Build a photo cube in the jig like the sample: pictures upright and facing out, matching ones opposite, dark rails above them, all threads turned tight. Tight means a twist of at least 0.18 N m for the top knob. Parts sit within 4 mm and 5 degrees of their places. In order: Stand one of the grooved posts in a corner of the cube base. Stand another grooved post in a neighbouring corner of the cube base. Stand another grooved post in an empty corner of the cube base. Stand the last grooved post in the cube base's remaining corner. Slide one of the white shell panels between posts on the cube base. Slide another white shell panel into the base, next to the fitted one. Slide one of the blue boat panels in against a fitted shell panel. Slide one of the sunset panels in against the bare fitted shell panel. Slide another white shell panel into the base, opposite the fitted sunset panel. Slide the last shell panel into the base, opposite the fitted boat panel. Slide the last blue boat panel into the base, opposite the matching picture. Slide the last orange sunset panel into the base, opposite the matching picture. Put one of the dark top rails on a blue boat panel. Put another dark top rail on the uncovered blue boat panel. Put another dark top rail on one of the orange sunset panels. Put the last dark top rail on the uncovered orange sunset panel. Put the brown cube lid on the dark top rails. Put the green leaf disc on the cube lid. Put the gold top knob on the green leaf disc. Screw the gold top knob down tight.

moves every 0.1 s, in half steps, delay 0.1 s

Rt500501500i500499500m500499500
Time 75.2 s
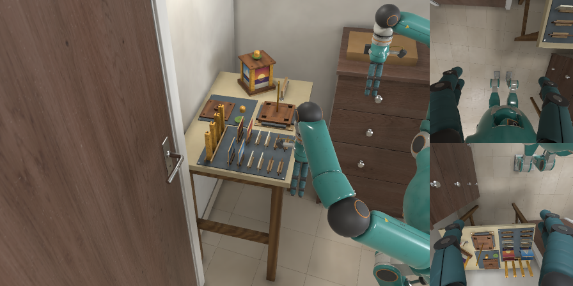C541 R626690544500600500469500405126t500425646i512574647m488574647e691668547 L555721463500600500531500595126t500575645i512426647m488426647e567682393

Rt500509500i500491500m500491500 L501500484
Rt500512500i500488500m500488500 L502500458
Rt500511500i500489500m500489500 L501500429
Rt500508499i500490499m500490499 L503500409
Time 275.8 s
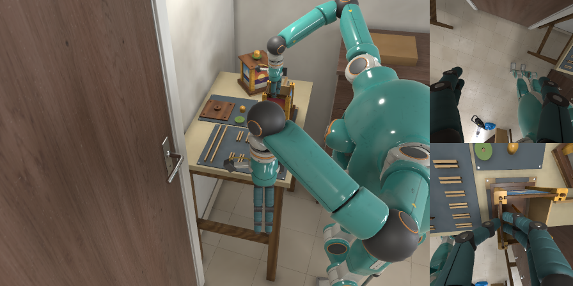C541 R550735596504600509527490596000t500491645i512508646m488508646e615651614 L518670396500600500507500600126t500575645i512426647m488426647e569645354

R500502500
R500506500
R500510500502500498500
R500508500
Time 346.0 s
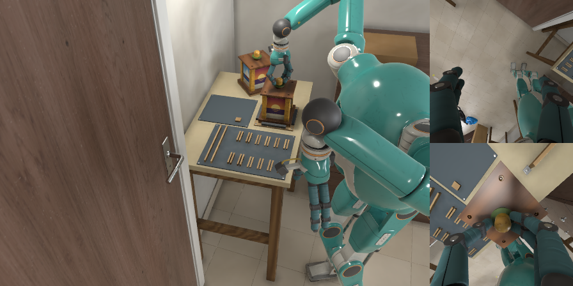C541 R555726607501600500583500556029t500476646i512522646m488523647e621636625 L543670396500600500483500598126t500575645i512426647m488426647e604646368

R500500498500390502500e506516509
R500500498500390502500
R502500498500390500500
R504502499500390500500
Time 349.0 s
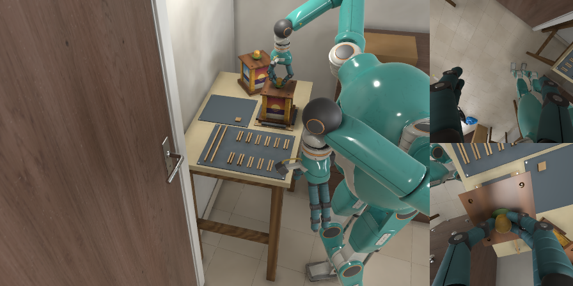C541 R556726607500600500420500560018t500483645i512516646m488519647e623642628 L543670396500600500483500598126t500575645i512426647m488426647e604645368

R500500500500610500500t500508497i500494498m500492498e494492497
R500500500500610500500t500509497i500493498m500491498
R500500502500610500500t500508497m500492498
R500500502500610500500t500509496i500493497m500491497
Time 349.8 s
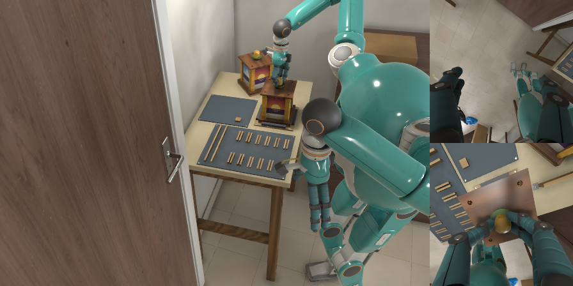C541 R555726607500600500565500576017t500483645i512516646m488518647e621637626 L543670396500600500483500598126t500575645i512426647m488426647e604645368

R502500500500610500500
R502500500500610500500
R502500500500612500500
R502500500500612500500e498488491
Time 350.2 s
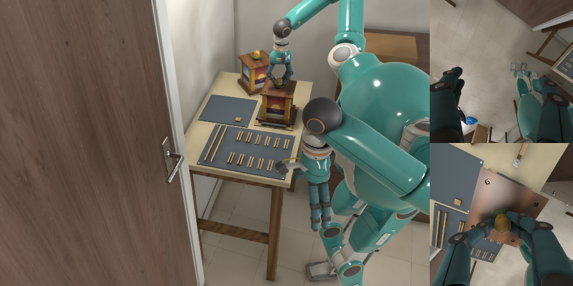C541 R555726608500600500600500506017t500483645i512516646m488518646e620634624 L543670397500600500483500598126t500575645i512426647m488426647e604645368

R502500500498610500500
R502500500498610500500
R502500498500610500500e496484489
R502500498500610500500t500510496i500494498m500493498
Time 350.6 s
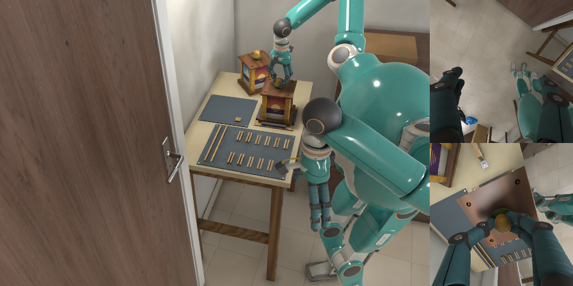C541 R556726608500600500572500431017t500483645i512515646m488518646e619631622 L543670397500600500483500598126t500575645i512426647m488426647e604645368

R502500498500610500500t500511496i500493498m500492498
R502500498500610500500e492482486
R502500498500610500500
R502500498500608500500
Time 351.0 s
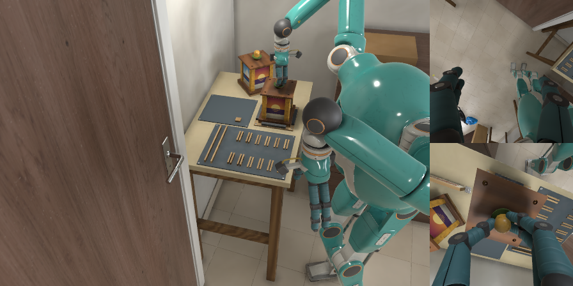C541 R556726608500600500500500400017t500483645i512515646m488518647e618627619 L543670396500600500483500598126t500575645i512426647m488426647e604645368

R503500496498600500500t500508497i500495498m500494498e490482486
R500500498498584500500
R500500498500550500500
hold
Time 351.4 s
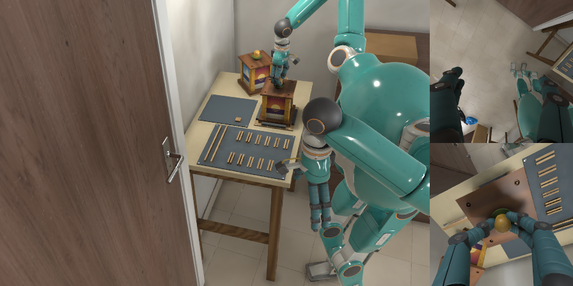C541 R557726608500600500434500425017t500483645i512516646m488519647e616623616 L543669396500600500483500598126t500575645i512426647m488426647e604645368

R500500500500502500500i500495498
hold
Rt500506498i500496499m500495499
Rt500502500i500499500m500498500
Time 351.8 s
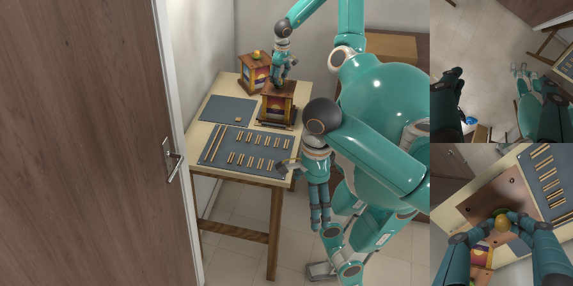C541 R557726608500600500428500430018t500483645i512516646m488519647e616622616 L543670396500600500483500598126t500575645i512426647m488426647e604645368

Rt500499500i500501500m500501500
Rt500498500i500502500m500502500
Rt500497500i500503500m500504500
Rt500496500i500504500m500504500
Rm500504500
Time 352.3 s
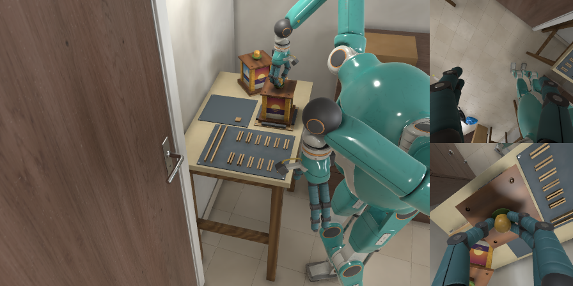C541 R557726608500600500428500430022t500480646i512518647m488521647e616622616 L543670396500600500483500598126t500575645i512426647m488426647e604645368

hold
Rm500502500
hold
R500500500500496500500
R500500500500468500500
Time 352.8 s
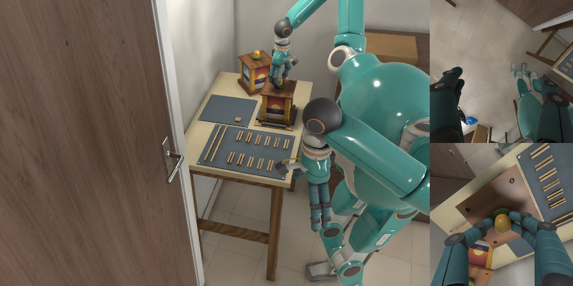C541 R557726608500600500428500430028t500477646i512521647m488524647e616622616 L543670396500600500483500598126t500575645i512426647m488426647e604645368

R500500500500434500500m500499500
R500500502500408500500e511522518
R498500502500396500500m500498500
R498500502500390500500
